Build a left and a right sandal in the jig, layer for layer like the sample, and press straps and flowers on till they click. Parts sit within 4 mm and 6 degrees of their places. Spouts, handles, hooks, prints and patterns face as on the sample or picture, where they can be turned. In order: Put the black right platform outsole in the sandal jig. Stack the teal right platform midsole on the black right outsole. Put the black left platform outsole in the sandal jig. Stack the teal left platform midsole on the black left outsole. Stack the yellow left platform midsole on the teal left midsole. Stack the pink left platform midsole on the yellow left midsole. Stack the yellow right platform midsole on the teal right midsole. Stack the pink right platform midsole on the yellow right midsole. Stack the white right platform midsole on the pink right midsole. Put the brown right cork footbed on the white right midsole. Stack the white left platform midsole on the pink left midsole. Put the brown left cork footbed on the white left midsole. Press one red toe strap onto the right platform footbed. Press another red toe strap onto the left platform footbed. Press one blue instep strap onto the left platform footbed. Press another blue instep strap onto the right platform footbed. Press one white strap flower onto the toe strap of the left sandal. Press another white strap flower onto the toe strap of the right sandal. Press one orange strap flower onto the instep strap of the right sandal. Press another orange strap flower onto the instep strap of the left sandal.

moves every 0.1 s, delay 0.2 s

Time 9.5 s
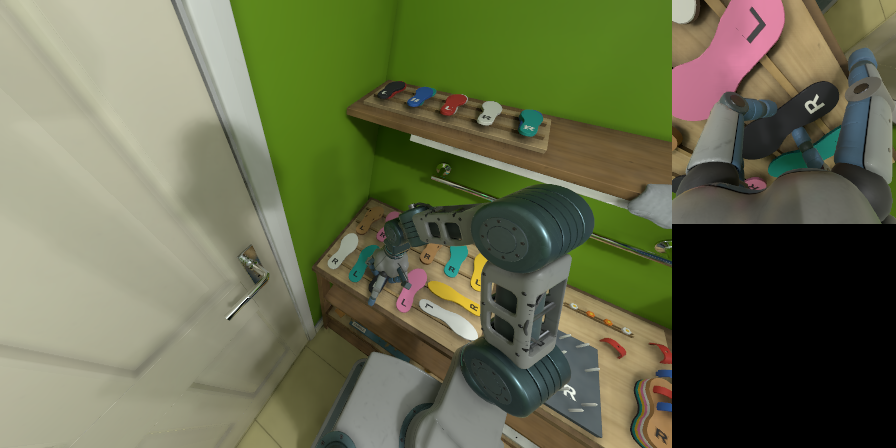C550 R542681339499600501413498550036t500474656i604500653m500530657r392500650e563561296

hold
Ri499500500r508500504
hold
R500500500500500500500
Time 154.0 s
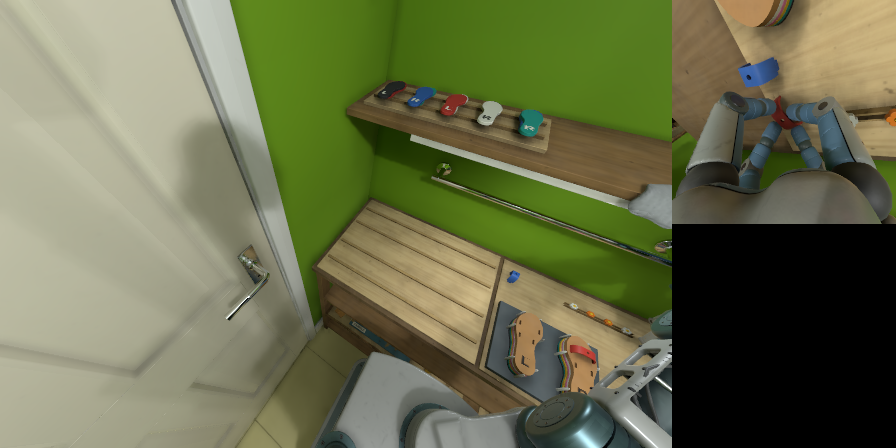C550 R729678283532592479522515597036t500473657i518500656m500527658r482500655e646597271

hold
hold
R493491501500498501500t500510496i494500497m500485494r505500497e496492495
R484482502500494502500t500511496i493500496m500484493r506500496
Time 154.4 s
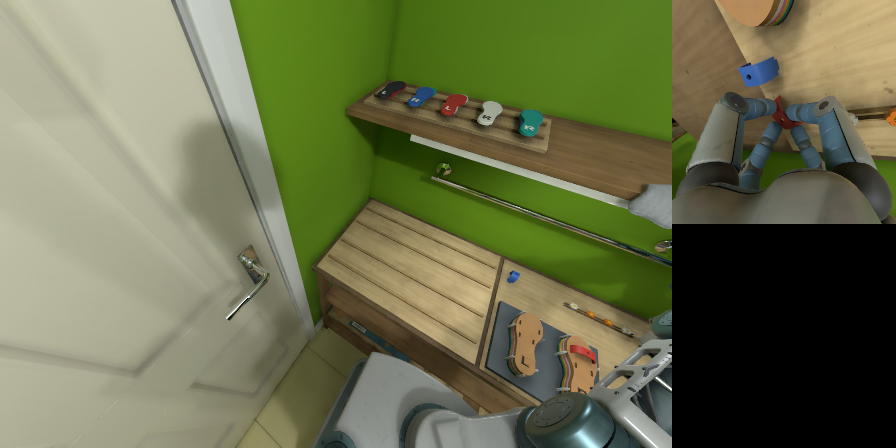C550 R729678283532592479522514597035t500473658i517500656m500527658r483500656e646597271

R471478503501489502500t500512496i493500496m500482493r507500496
R459481505501485502500i492500496m500481492r508500496
R452484506501483503500t500506498i494500497r506500497
R450487507501482503500i493500497m500491496
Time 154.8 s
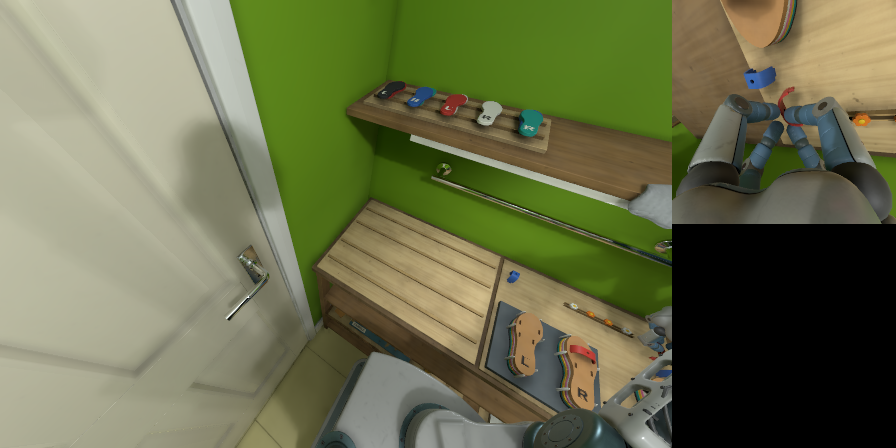C550 R717671284532593484507514599015t500482655i514500653m500516654r489500652e638584264

R450488507501482503500
R451488507501482503500
R451489507501482502500e470478478
R451490507500482501500e469481478
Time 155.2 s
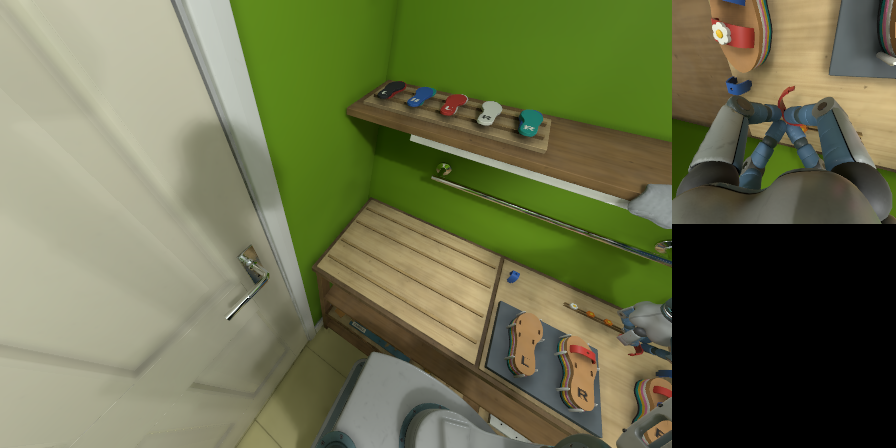C550 R696665287533594494480513597014t500483654i513500654m500516654r492500651e625569254

R451491506500482501500
R451493507501482501500
R452495507501482500500
R451496507500482499500
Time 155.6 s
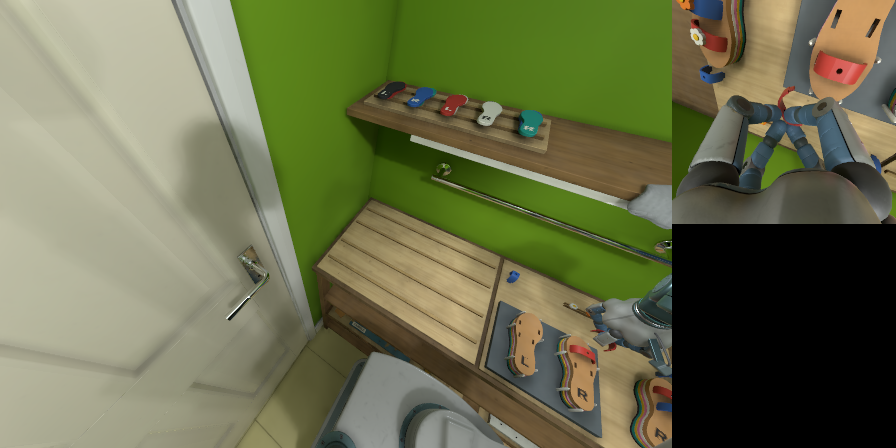C550 R675662290533594503455512588014t500483655i513500654m500516654r492500651e612561245

R451498507500482499500
R451500507500482499500
R452501505500482499500
R454500506501483498500
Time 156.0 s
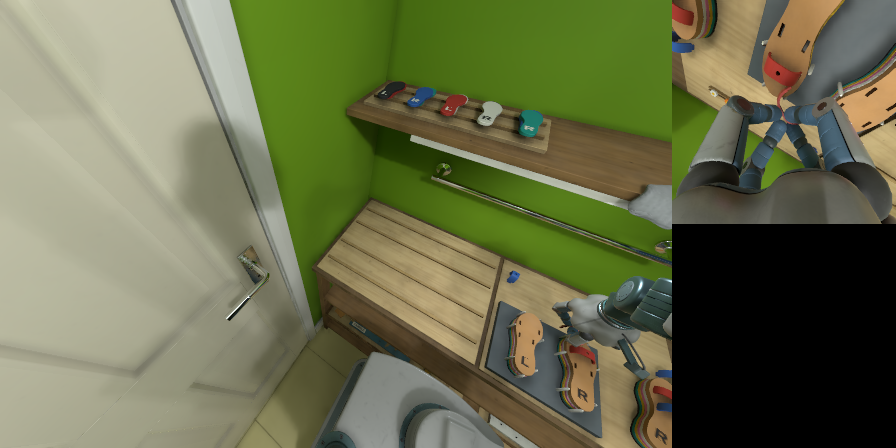C550 R654661293533593513433514573013t500483654i514500654m500515654r492500651e601556238

R463500505501486498500
R474500504500490499500
R486500503500495500500
hold
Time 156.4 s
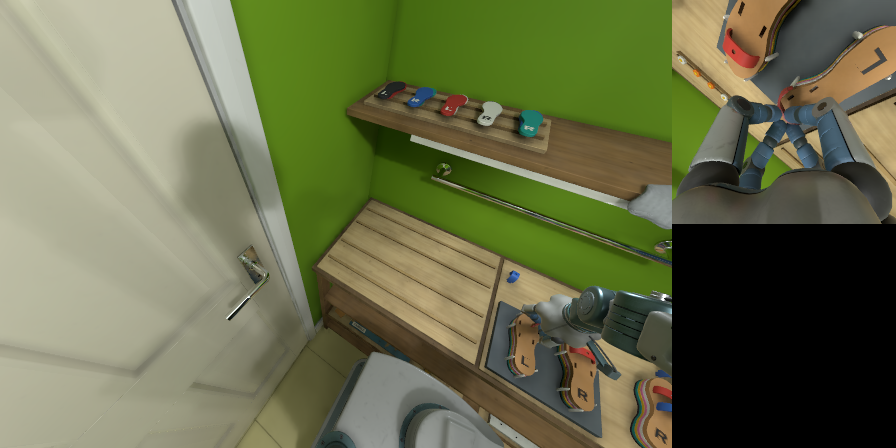C550 R638661295533592521420515558013t500483654i514500654m500515654r492500651e595554232

R499500500
hold
hold
R500500501496500499500
R499501501493501497500
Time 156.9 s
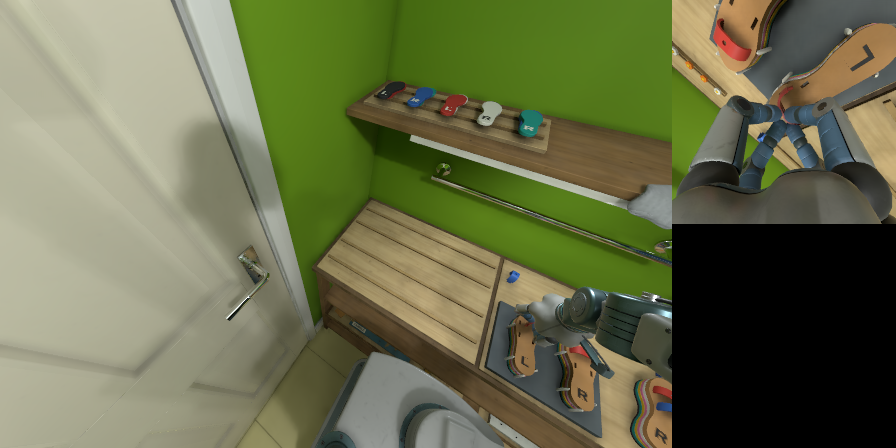C550 R636661296532592521419515557013t500483654i514500654m500515654r492500651e594554232

R498505502492502496500
R498508502492503496500
R499508501
R500506501
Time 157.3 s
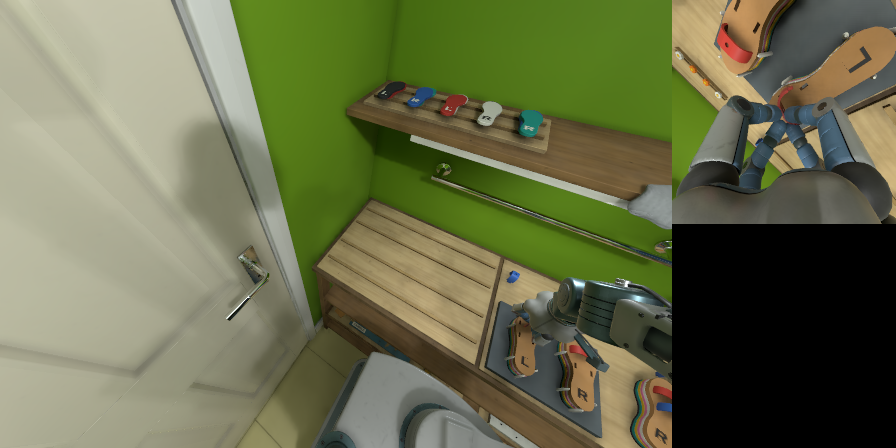C550 R636663296537592510422525557013t500483654i514500654m500515654r492500651e595555240

R500505499
R500506500
R500505500
hold
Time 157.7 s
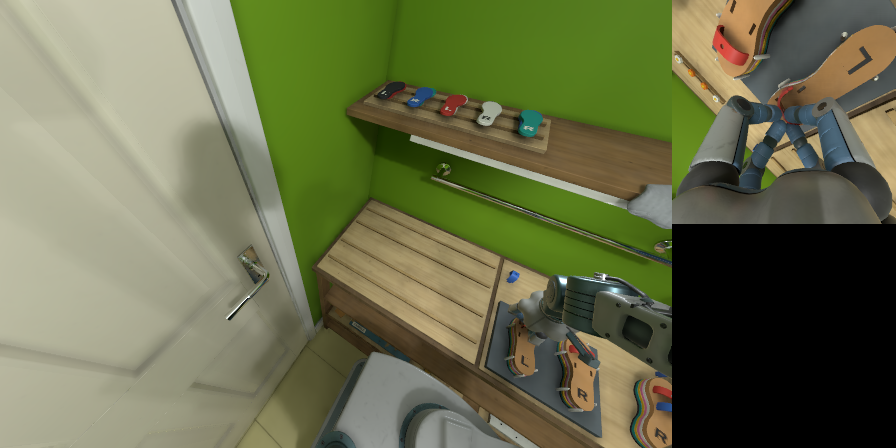C550 R636665296538592509422526557012t500483654i514500654m500515654r492500651e595555242

hold
R500502500
hold
hold
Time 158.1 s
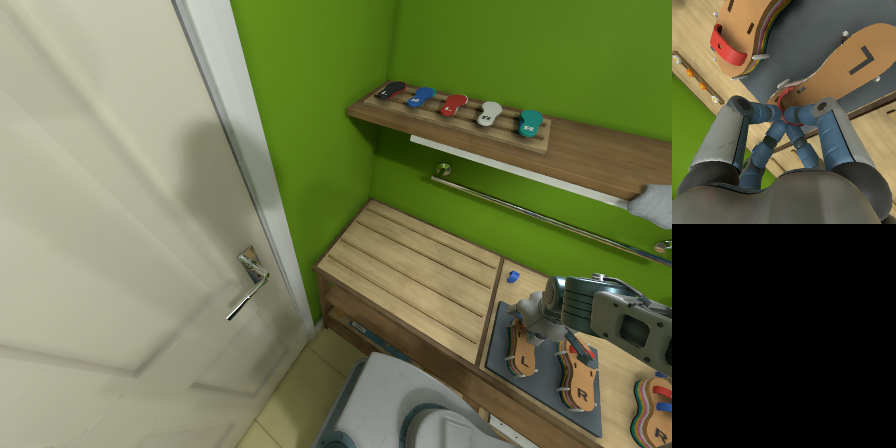C550 R636666296538592509422526557012t500483654i514500654m500515654r492500651e595555243

hold
R500500500
hold
hold
hold
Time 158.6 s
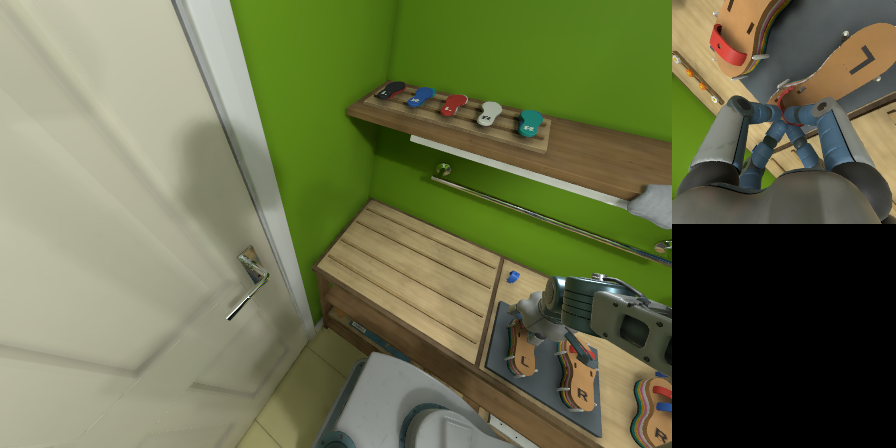C550 R636666296538592509422526557012t500483654i514500654m500515654r492500651e595555243

R500500500
hold
hold
hold
hold
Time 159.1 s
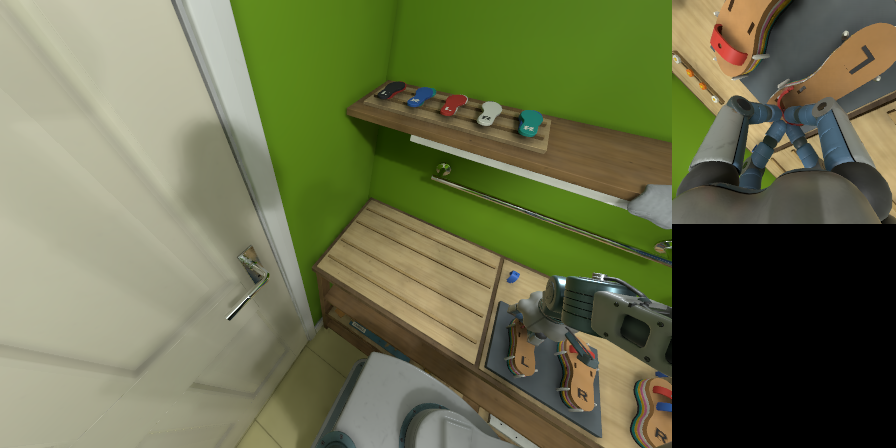C550 R636665296538592509422526557012t500483654i514500654m500515654r492500651e595555243

hold
R500500500
R500499500
R500497500499500501500
R500496499498500506500
R501494499497500511500
R503494499497500513500t500502500i495500498m500495498r498500502
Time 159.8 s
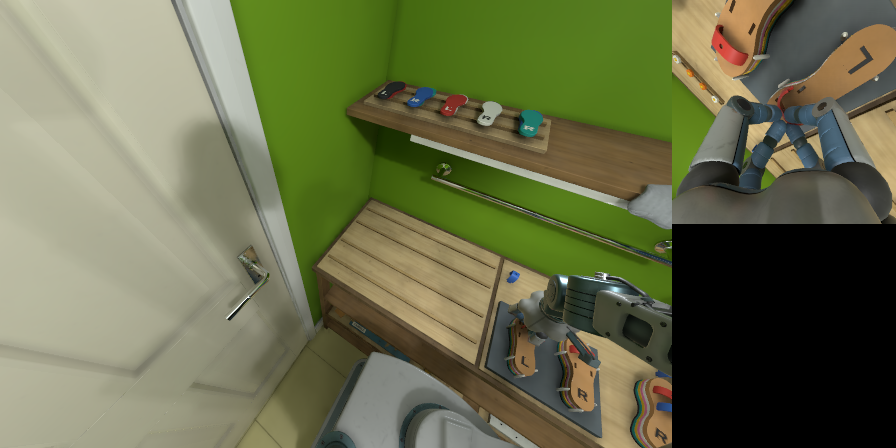C550 R636665296534594508421524557012t500483654i514500654m500515654r492500651e596555242

R503494500497500513500t500501500i498500499m500497499r496500503
R503495500497500513500
R502496500497500513500t500500499r498500501
R502498499497500513500t500502499i495500498m500495498r501500500
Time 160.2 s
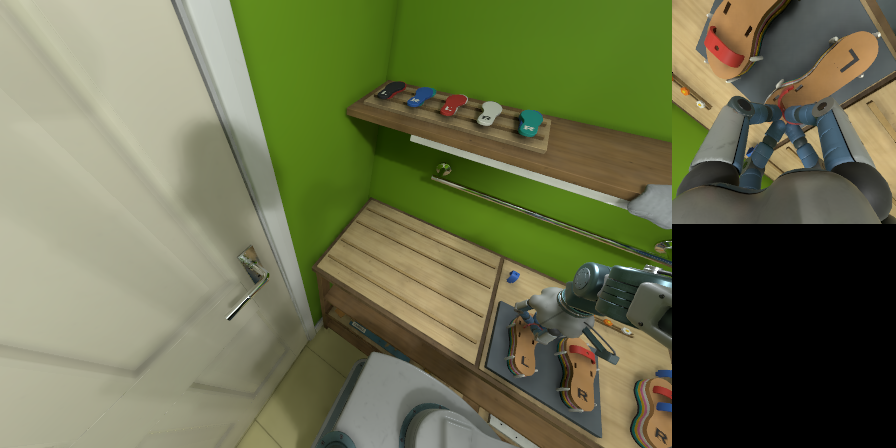C550 R636662296516599503418512556013t500483655i515500655m500515655r489500653e600556242

R502499500498500512500
R502499500499500507500
hold
hold
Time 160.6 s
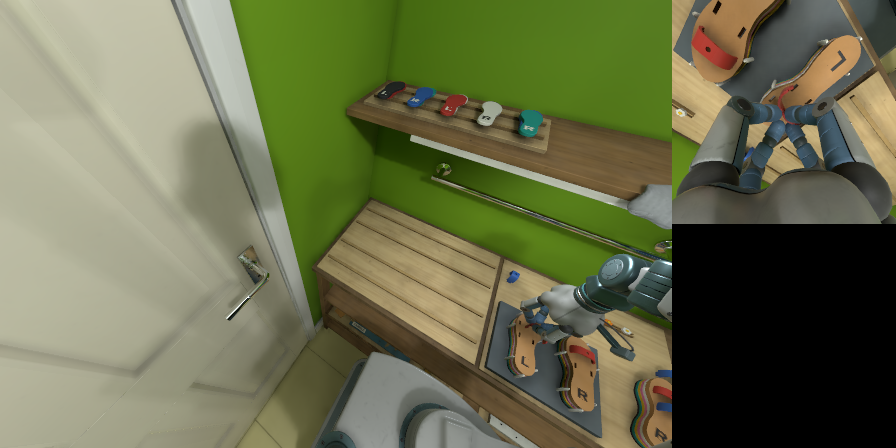C550 R636661295500600500417500556013t500483655i514500655m500515655r490500653e605557244

hold
R499496500501500497500
R498492500502500492500
R497494500502500487500
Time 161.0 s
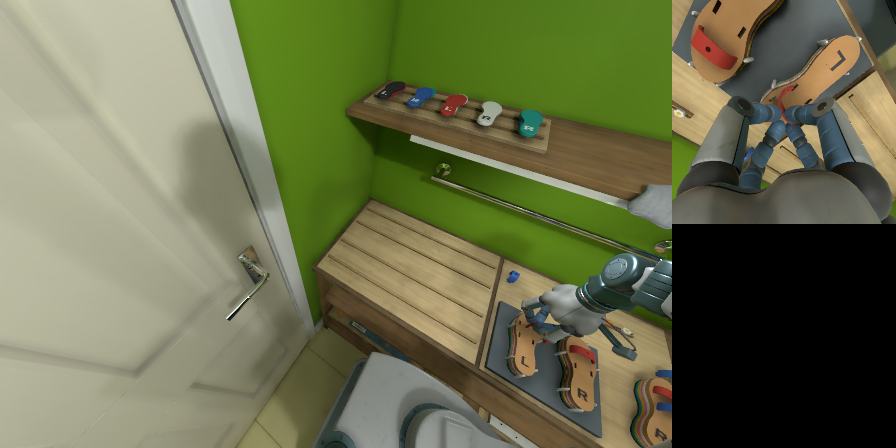C550 R636661295502600500417501556013t500483655i514500655m500515655r490500653e604557243

R497499501503500484500
R497503501504500483500
R497504500504500483500
R498503500503500486500t500503499i494500497m500494497r502500499
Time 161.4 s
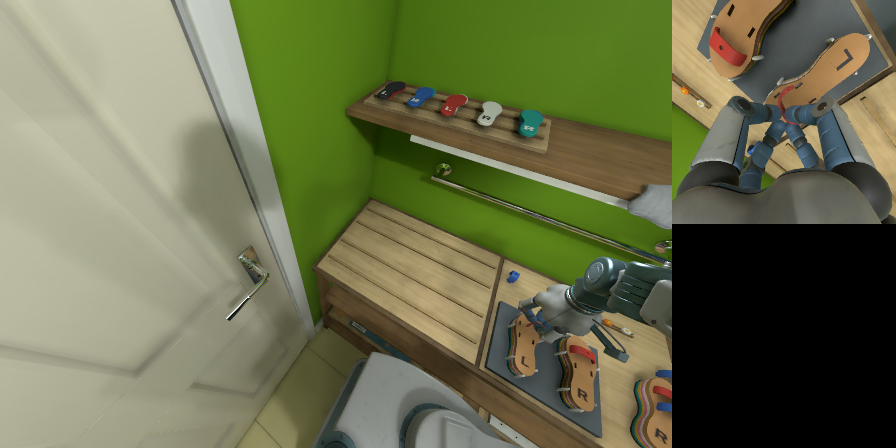C550 R636660296523597505419516556013t500483655i514500655m500515655r490500653e598555239

R499502501502500490500i493500497m500493497
R499501500501500494500
Rr502500499
hold
